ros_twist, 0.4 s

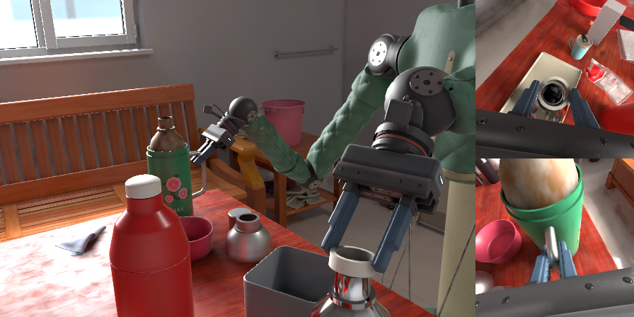R 734 -299 167, 78 7 -62, 9 -100 0, 13. L 813 598 324, 67 33 -67, 44 -90 0, 50. Base. Camera 1090 975 573, -34 -89 -29, -93 37 -4

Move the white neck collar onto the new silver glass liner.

right_twist: {linear: {x: 0.000, y: 0.000, z: 0.000}, angular: {x: 0.00, y: 0.00, z: 0.00}}
right_gripper: {position: 0.000}
left_twist: {linear: {x: 0.005, y: 0.003, z: -0.011}, angular: {x: -0.12, y: 0.27, z: 0.00}}
left_gripper: {position: 0.048}
cmd_vel: {linear: {x: 0.000, y: 0.000}, angular: {z: 0.000}}
